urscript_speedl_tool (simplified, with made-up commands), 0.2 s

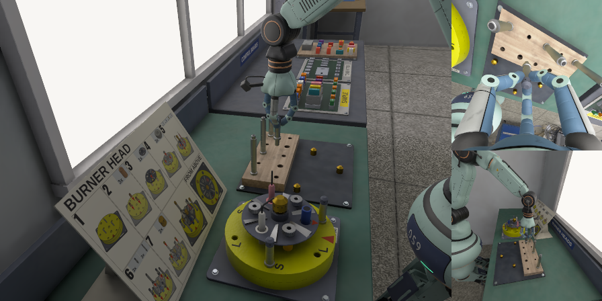R 124 429 864, 0 100 1, 38 -1 92, 9, tips 0 -13 145, 11 6 145, -10 6 145. Base. Camera 1448, -3 51 86, 100 5 0

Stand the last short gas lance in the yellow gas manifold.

speedl(in_tool([0.004, -0.237, -0.019, 0.00, 0.00, 0.00]), a=5)
rq_move(215)
set_thumb([0.000, 0.000, 0.000])
set_index([0.000, 0.000, 0.000])
set_middle([0.000, 0.000, 0.000])
set_base([0.000, 0.000, 0.00])
